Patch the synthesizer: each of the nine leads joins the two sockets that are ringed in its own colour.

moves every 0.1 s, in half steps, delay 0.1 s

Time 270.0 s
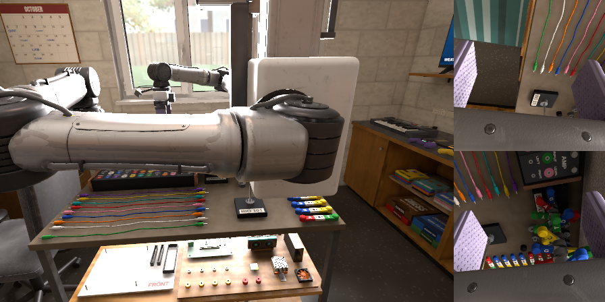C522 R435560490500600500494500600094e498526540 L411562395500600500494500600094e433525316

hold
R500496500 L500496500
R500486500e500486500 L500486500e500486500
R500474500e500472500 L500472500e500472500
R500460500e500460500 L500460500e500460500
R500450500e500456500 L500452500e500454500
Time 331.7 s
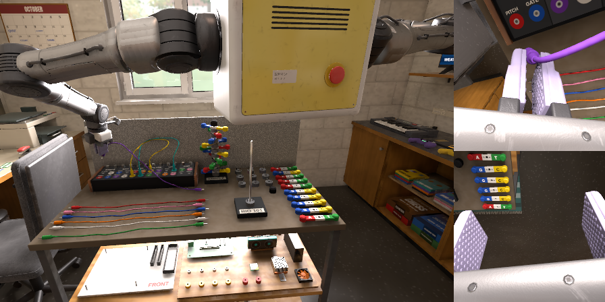C522 R612522505500600500597500524094e672488452 L369592479486596523585524453010e380509396

L523514513519476474500
L519526509519476474500
L513534507521476475500
L504542501521476475500
L501550499521478475500
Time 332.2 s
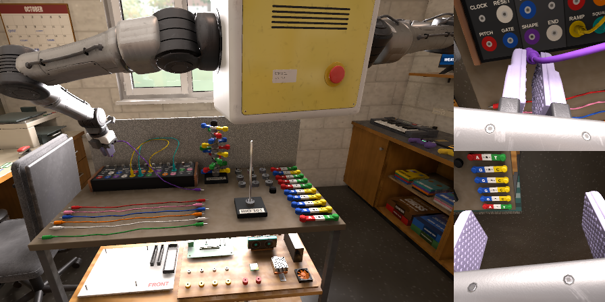C522 R612522505500600500597500524094e672488452 L375596483502592539597508476010e380511395

L500562497514484483500
L499572499507492490500
L501564501
L500548500
L499524499
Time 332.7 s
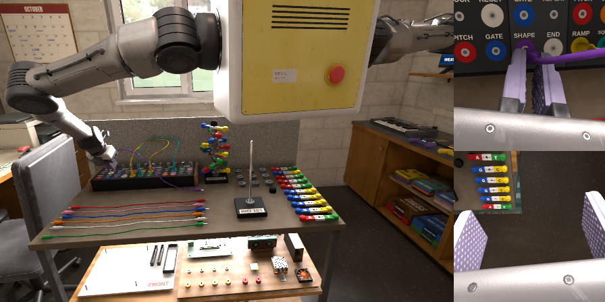C522 R612522505500600500597500524094e672488452 L375611482510587548599496487010e383520398

hold
hold
hold
hold
L500504500
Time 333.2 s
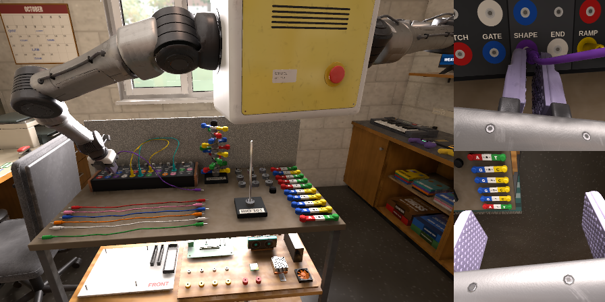C522 R612522505500600500597500524094e672488452 L375614482509587548599497487010e383522399

L499508501
L501512501
L501512501
L500512500
L500514500
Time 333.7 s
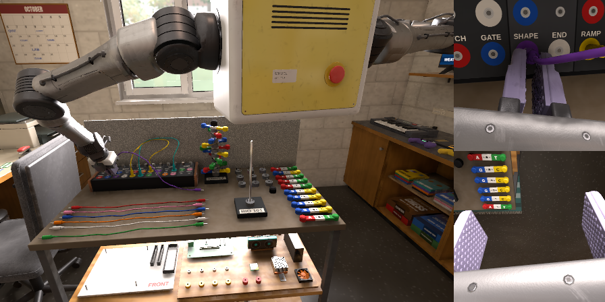C522 R612522505500600500597500524094e672488452 L375616482509587548599497487010e384523399

L501516499
L504520496497500500500
L505522494
L505526491494500500500
L507530490
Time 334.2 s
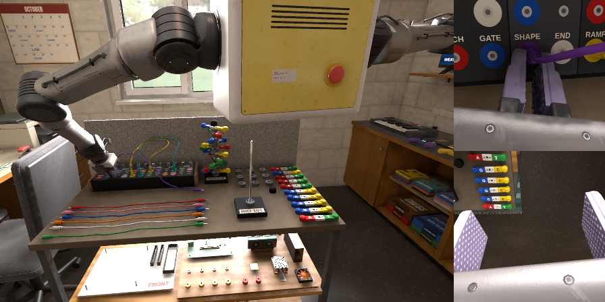C522 R611522505500600500597500524094e672488452 L375619482509587549599497487010e385525400

L508532491
hold
hold
hold
L505514494496500499500
L504506498497500500500e500496506
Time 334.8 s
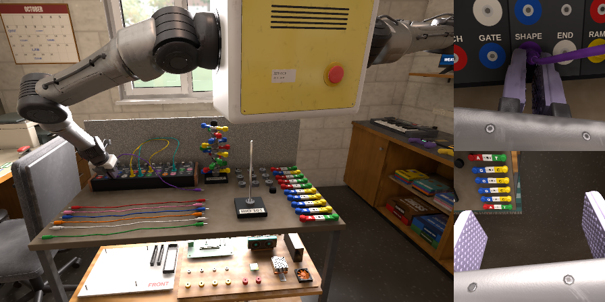C522 R611522505500600500597500524094e672488452 L374620482509587549599497488010e385526400

L503500500e499492507
L501498501500500500510e499494504
hold
hold
hold
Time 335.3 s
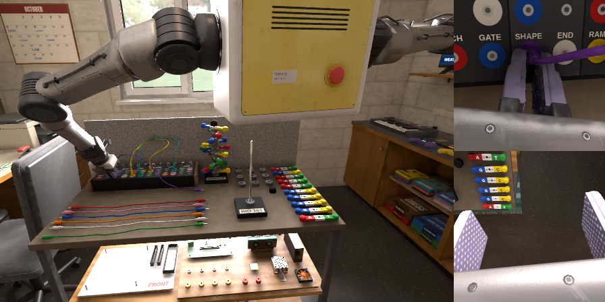C522 R612522505500600500597500524094e672488452 L375620482508587549599497488010e385525401

L500498500
hold
hold
hold
L498468496499500499525
L500436492
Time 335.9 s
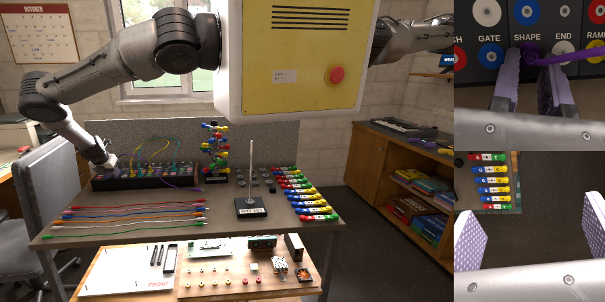C522 R612522505500600500597500524094e672488452 L375619483509587549599497488020e385525401

L497410489493492493500
L503406489487484485500
L505406491482478481500
L505412491480476478500
L507416490479476475500
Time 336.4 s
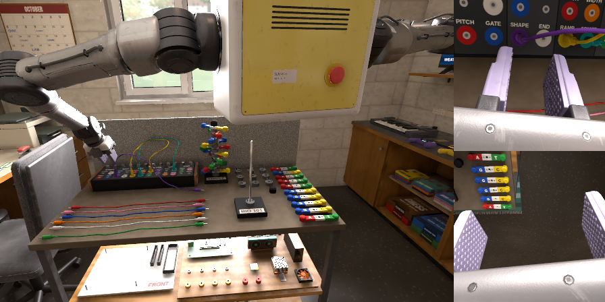C522 R612522505500600500597500524094e672488452 L375599480512590543599488498037e380512393

L512420490479474475500
L527426489479474475500
L544436489478476477500
L562464490478476477500e499484499
L576490492479474475500e499492510
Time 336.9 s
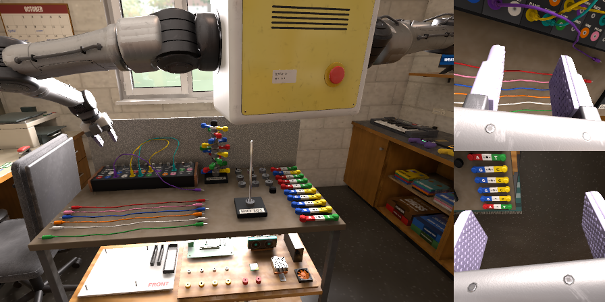C522 R612522505500600500597500524094e672488452 L380579477523593529592470524045e379505388

L582510495479474475500
L579520495480476478500
L579524495480476478500
L579524495479474475500
L578522496479474475500
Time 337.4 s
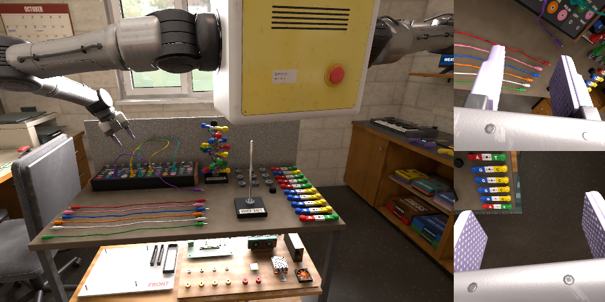C522 R612522505500600500597500524094e672488452 L400580475536591519576460551045e379506391

L576522498479476475500
L576522498481476476500
L578522496478474477500
L578522496478474477500
L576522498481476476500
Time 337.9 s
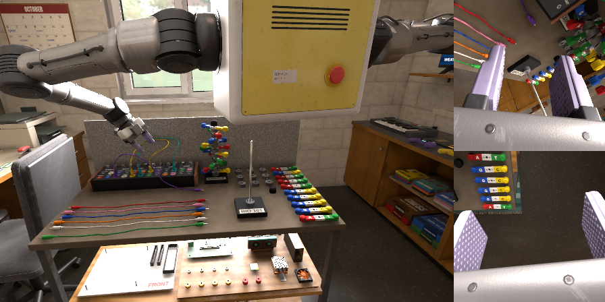C522 R612522505500600500597500524094e672488452 L420586474551585512553458574045e380510397

L574522498481476476500e508520527
L574524498478474477500e508518527
L574524498478474477500
L574524498481474476500
L571528498481474476500
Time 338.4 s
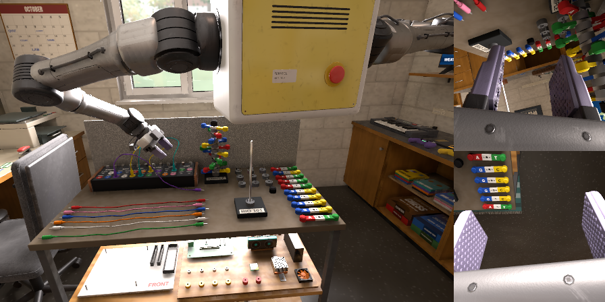C522 R612522505500600500597500524094e672488452 L440592473566575510526466590045e383516403

L568534498481474476500
L564540500478476477500
L559546498478476477500
L552554500481474476500
L544562500481474476500
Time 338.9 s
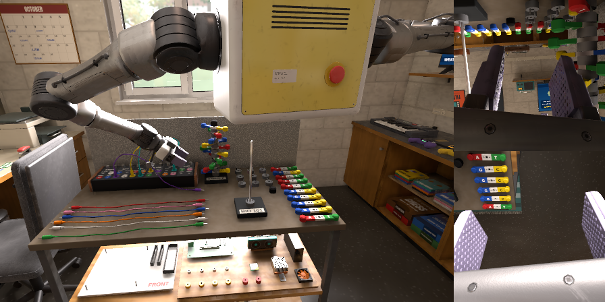C522 R612522505500600500597500524094e672488452 L457601472577562513499482598045e387526408

L537568499480476478500
L530570501482478481500
L521568501490484488500
L514558500
L507534498499498499500
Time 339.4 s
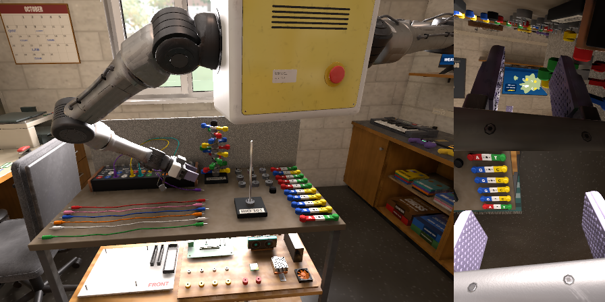C522 R612522505500600500597500524094e672488452 L466618472584550520477499597045e395543409

hold
hold
L499500501
L500504500500500500496
L500526500500506500500
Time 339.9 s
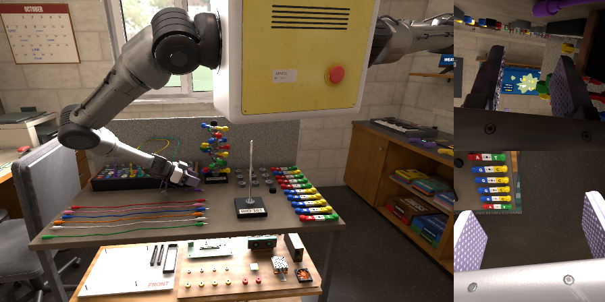C522 R612522505500600500597500524094e672488452 L467623472584550521476500597045e397546409

L498548496500512500500
L501552499500512500500
L501542499e527532503
L499524499
hold
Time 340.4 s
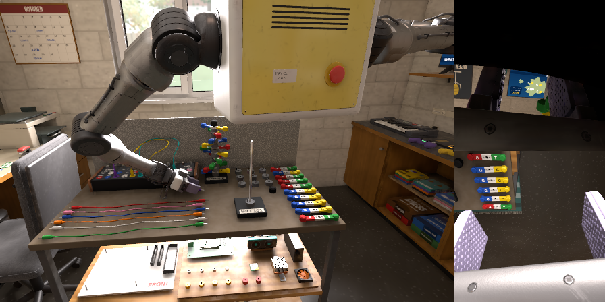C522 R612522505500600500597500524094e672488452 L467632472586550515483500599041e403553411

hold
L499504499500500503460
hold
hold
L499504499500500500500
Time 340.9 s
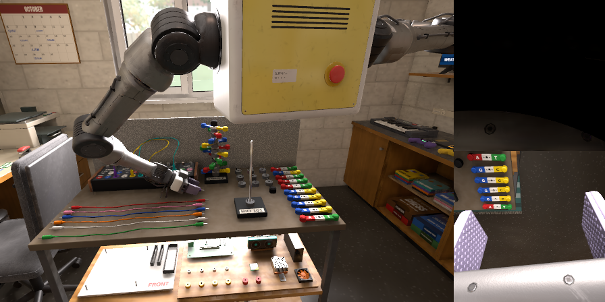C522 R612522505500600500597500524094e672488452 L467633472586550515483500599041e403554411

hold
hold
hold
hold
hold
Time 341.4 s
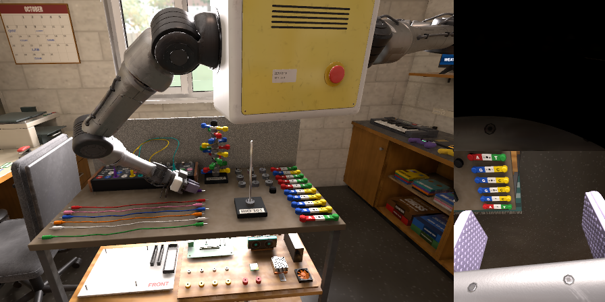C522 R612522505500600500597500524094e672488452 L467633472586549515483500599011e404554411

hold
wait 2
L493474499502502504500
L484442499503504508500
L472414506506506520500
L464408512509510528500
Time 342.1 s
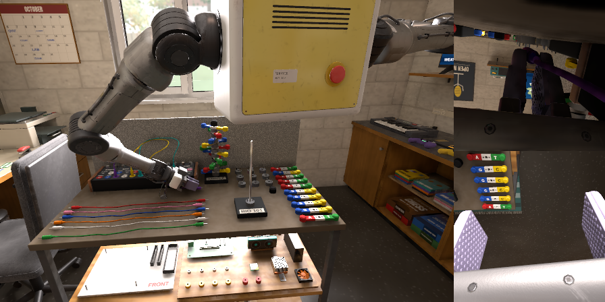C522 R612522505500600500597500524094e672488452 L466627472584552514484498599010e400549410

L460408522511514532500
L455412527511514535500
L451418531510514537500e470412523
L447424535511514535500e476420519
L446430540511514535500
